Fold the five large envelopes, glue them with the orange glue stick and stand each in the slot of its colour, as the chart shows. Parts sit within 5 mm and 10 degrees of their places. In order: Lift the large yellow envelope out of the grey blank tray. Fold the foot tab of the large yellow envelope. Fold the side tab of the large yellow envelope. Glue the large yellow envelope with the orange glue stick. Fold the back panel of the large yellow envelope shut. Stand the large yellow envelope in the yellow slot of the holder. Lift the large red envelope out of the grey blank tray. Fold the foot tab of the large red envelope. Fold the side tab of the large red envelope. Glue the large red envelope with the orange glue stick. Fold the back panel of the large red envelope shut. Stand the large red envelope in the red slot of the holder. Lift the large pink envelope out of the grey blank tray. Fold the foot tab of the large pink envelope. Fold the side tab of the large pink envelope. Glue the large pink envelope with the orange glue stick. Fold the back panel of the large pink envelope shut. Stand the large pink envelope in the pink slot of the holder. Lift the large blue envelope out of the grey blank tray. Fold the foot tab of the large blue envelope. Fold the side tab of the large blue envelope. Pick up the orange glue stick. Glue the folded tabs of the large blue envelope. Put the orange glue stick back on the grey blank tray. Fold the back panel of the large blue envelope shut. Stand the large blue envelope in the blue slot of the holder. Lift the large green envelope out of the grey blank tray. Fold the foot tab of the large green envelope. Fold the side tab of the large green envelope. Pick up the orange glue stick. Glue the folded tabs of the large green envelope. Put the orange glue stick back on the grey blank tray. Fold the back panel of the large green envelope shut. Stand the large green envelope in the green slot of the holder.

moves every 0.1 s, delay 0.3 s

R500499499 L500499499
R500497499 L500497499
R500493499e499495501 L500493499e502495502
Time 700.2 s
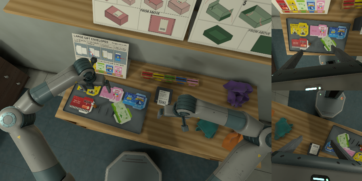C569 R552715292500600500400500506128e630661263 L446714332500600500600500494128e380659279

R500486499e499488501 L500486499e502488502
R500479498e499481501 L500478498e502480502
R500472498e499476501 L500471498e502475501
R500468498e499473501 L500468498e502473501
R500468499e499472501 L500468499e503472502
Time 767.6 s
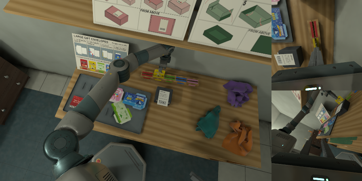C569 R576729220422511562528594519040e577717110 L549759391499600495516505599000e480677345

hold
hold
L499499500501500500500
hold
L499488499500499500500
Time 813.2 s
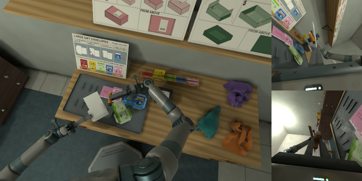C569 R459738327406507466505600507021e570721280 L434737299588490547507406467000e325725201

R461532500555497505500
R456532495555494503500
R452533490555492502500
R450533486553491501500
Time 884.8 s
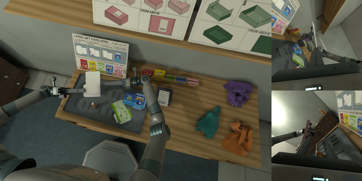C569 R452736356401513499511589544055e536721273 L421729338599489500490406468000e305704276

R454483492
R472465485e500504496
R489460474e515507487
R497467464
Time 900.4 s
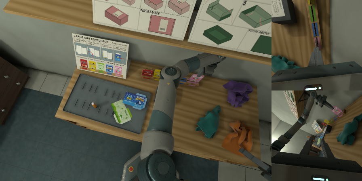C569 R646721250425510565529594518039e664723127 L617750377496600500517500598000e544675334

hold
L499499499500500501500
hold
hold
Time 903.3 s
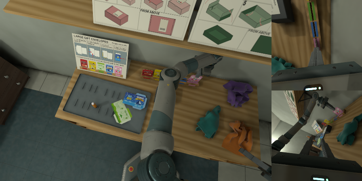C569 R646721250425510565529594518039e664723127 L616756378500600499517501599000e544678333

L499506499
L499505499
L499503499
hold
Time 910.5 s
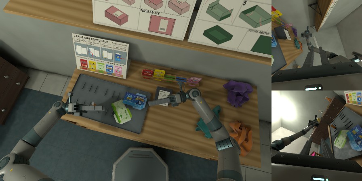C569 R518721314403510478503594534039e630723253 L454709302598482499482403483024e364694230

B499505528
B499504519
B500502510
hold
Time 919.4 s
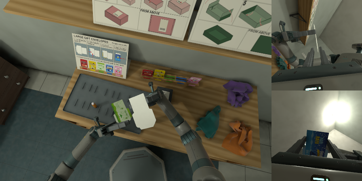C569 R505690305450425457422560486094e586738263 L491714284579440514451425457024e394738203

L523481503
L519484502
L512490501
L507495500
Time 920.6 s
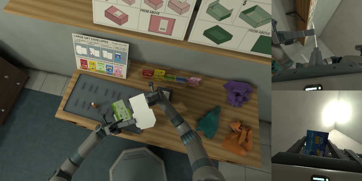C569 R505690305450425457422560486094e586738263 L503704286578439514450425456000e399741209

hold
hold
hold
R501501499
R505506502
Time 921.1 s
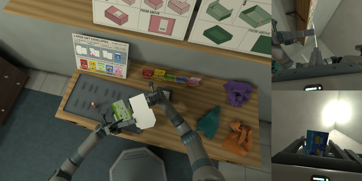C569 R505690305450425457422560486110e586738263 L503704286578439514450425456000e399741209

R512511506501501499480
R524507507503502494500
R536498505505503489474
R544488502508505483500
R543485500509506480488 L499500499
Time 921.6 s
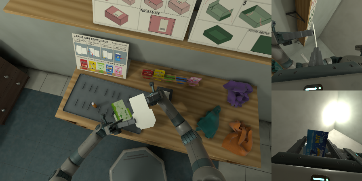C569 R507693306449425457422561486090e586738263 L503704286578439514450425456000e399741209

R523493501510507478500 L486504502499499503500
R497506504510507479492 L471509506498498506500
R469521508510506480500 L458513508497497509500e466480491
R450532510509506481493 L453515510497497510500
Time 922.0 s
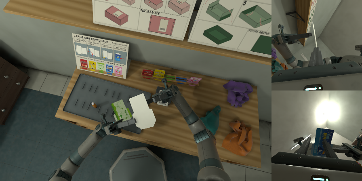C569 R520690308434440454434575496054e603732264 L503705286578440514450425456000e399741209

R439538511509506481500 L452516509497497510500
R437542511509507481493 L453516509497496510500
R437542512510507481500 L453515509497496510500
R437542512510507481493 L454516509497496510500
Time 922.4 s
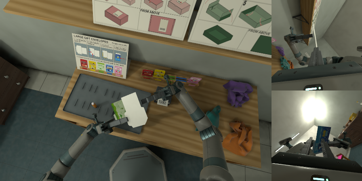C569 R511697310420462454453588509039e610726268 L490709289584448518459419457000e389735207

R437542513510507481500 L453516510497497510500
R437542513510507482494 L453516510497497510500
R439542511509506482500 L453516510497497510500
R441540507508506484500 L453515509498496510500e478477494
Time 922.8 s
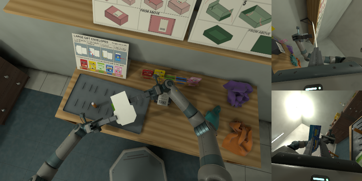C569 R490711315411484457473594521025e603725275 L474715293588459523470414459000e377726203

R447537498506505488500 L453515510497496510500e480478495
R455532490504503493500 L454516509497496510500
R470522488 L454516509497497510500
R485511492501501498500 L454516510497497510500
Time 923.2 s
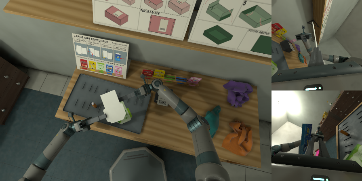C569 R470725318408505462492595531019e593723281 L459720296591470528482410461000e368717202

L454515510497496510500
L456515509497496510500
L469510506
L483505503
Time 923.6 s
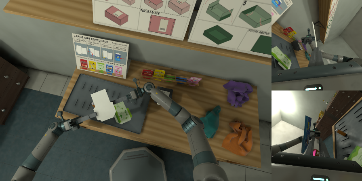C569 R460732315407510464497594534019e586724281 L443726300593481532494407464000e362710200

hold
L499500500500500501500
hold
hold
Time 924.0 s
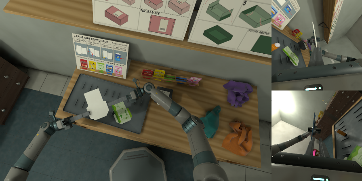C569 R460732315407511464498594534019e586724282 L433729302593488535501406465000e359705200

R497499497501500500492
R492498496
R491493493
R493487492
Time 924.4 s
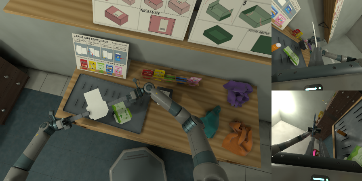C569 R460732315407511464498594534017e586724282 L433729302593489535502406466000e359704200

R495483491
R497483491
R498487493
R499493495
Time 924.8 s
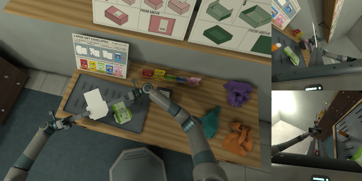C569 R457730313407511464498594535011e585724282 L433729302593489535502406465000e359704200

R496498496500500500500
R492501496
R488503495
R487503495
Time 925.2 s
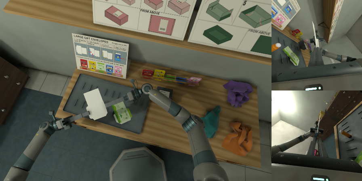C569 R456726312407511465498594535011e586723283 L433729302593488535501406465000e359704200

R490502495
hold
hold
hold
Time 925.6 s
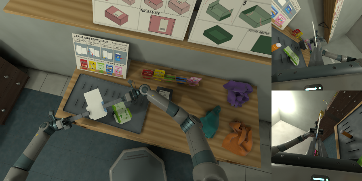C569 R452727310407511464498594535011e583724283 L433729302593489535502406466000e359704200

R501499499500500500488
hold
hold
hold
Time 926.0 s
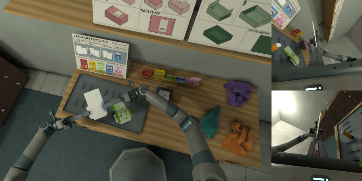C569 R452727310407511465498594535007e582724282 L433729302593489535502406466000e359704200

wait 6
R502500499501500500512
hold
hold
hold
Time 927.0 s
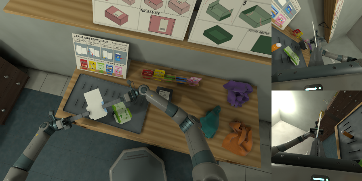C569 R451727310407511464498594534001e582724282 L433730302593489535502406466000e358704200

R509498500
R522496501
R533502495
R535514483
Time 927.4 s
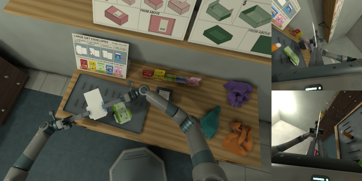C569 R452728310407511464498594535012e582724282 L433729302593489535502406466000e359704200

R526525473
R512527468500500500500e512518474
R493523469
R473517472
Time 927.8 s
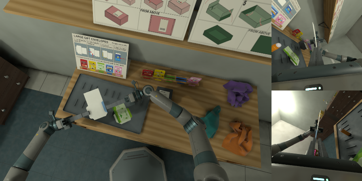C569 R460729309407512465498594535012e590725280 L433729302593489535502406466000e359704200

R466507478
R474495486
R488486492
R497482495
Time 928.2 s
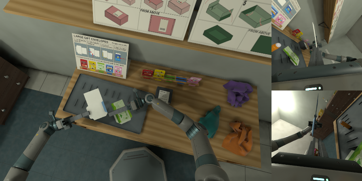C569 R460737299407511465498594535012e591730273 L433729302593489535502406466000e359704200

R500483496
R500488497
R499493501
R498496506
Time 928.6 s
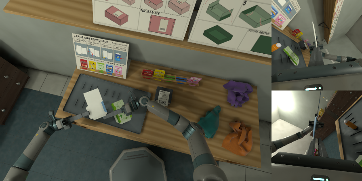C569 R453735296407512465499594535012e588731273 L432729302593489535501406466000e359704200

R497496510
R496497512
R497497511 L502499498
hold
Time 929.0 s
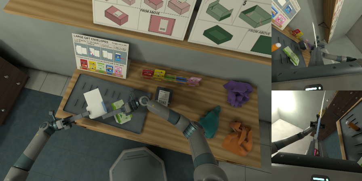C569 R452732296407512465498594535012e587730275 L433729302593489535501406466000e359704200

R500499503
hold
hold
R501499499500500500487
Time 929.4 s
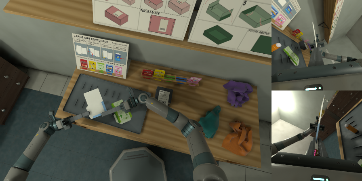C569 R451731299407511464498594535012e585729277 L433729302593489536502406466000e359704200

hold
hold
hold
hold
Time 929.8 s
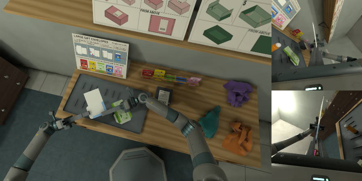C569 R451731300407511465498594535008e585729277 L433729302593489535502406466000e359704200

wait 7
R501501499500501499514
hold
hold
hold
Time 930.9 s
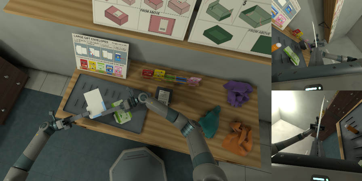C569 R451731300407511464497594535001e584729277 L433730302593489535502406465000e359704200

R513497503
R533493511
R543498520505500501508
R538509527513501503500
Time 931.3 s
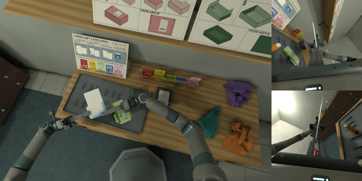C569 R451731300407511465498594535014e585729277 L433729302593489535502406465000e359704200

R520526530524502505515
R498541533535503507500
R480550533542503507513
R470554532546503506500
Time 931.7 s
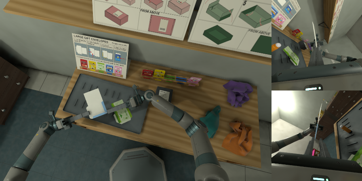C569 R461731305407512466498592539022e592727276 L433729302593489535502406466000e359704200

R463555529547503505505
R459554526547503503500
R454551522547503502500
R450548519546502500500
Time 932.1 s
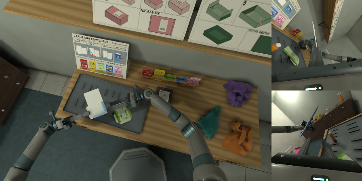C569 R458746316405517475493567574050e584731274 L433729302593489535502406466000e359704200

R457539513538502499500
R472524507524501499500
hold
hold
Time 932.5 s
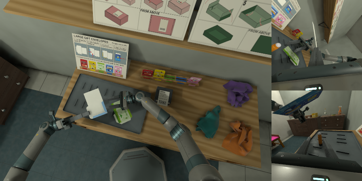C569 R443763324403523488493521598055e567734271 L433729302593489535502406466000e359704200

hold
hold
R488503498500501500500
R477508497
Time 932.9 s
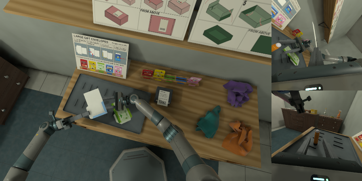C569 R436770326404526494494500600055e560735270 L433729302593489535502406466000e359704200

R469510496
R469511497
R472509497
R478507498
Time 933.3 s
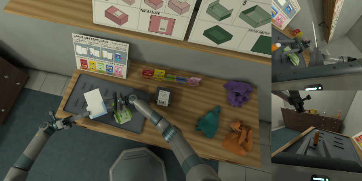C569 R433771326404526495494500600055e556735270 L433729302593489535502406466000e359704200

R486503499
hold
hold
R500499499500501500500
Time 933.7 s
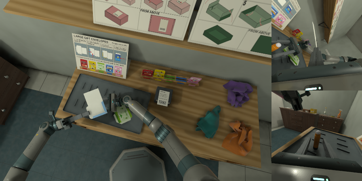C569 R423774325404526495495500600055e546733270 L433729302593489535502406466000e359704200

R501499499500501500460
R501499498500500500460
R501498499500500500460
R501498499
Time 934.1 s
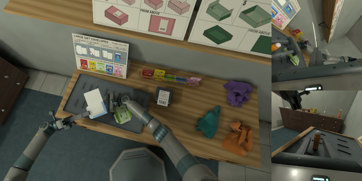C569 R421775326404526495495500600055e543732270 L433729302593489535502406466000e359704200

hold
hold
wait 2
R504486499499500500500
R509474498496501500500
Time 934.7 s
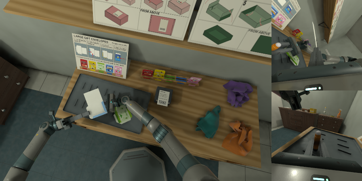C569 R421775325404526496495500600021e544732270 L433729302593489535502406466000e359704200

R524471497488502501500
R541475496478503502500
R555480494468504503500
R561481492462505503500
R561479490456505502500e553507493
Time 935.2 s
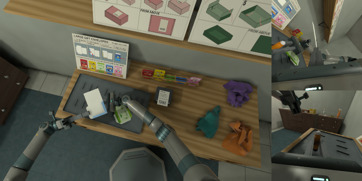C569 R424769325404526495497505600021e550733271 L433729302593489535502406466000e359704200

R559477488452504502500e551503494
R553473486450503501500e547499497
R547471485449502500500e544495500
R539468483449501498500e539492502
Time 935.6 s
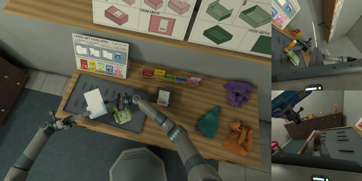C569 R442763323403521492502543590021e568736270 L433729302593489535502406466000e359704200

R532466482448500497500
R525464481448499496500
R519462480448498495500
R513461478449497494500
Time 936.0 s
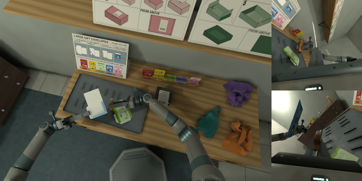C569 R458754319402515485505585552021e584735269 L433729302593489535502406466000e359704200

R508458478449497493500
R502457477449496491500
R498455476449495490500
R493453475450494489500
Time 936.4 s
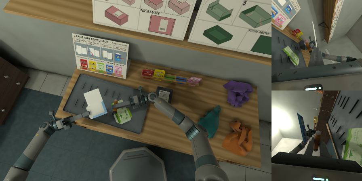C569 R465743313403509477510599497021e593731271 L433729302593489535502406466000e359704200

R489452474450493488500
R484451474451492487500
R483453475453492487500
R487466481466494490500
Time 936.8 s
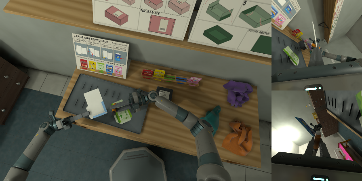C569 R464728306405504469521580444021e598724277 L433729302593489535502406466000e359704200

R493481489
hold
R501497498
hold
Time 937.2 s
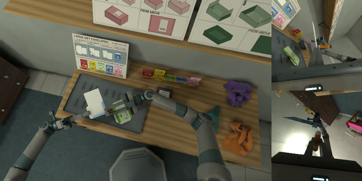C569 R459714298408499461536539415021e597716286 L433729302593489535502406466000e359704200

hold
R489505497
R479512496
R479518497500501501500
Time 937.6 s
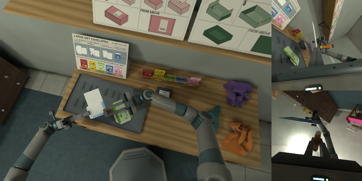C569 R458712297409498460538533413021e596715287 L433729302593489535502406466000e359704200

R486519502
R492512509
R494502516
R493495520
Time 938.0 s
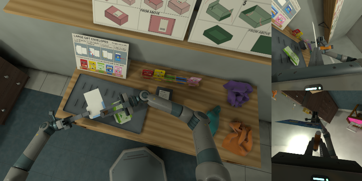C569 R452716296408497460537533413021e592717286 L433729302593489535502406466000e359704200

R492492522
R492492522
R492491521
R492491521
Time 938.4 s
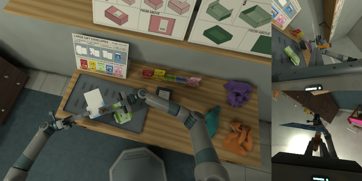C569 R450717301408497460537533413021e587718287 L433730302593490536503406466000e358704200

R493491521
R495494514
R498495507
R501492498
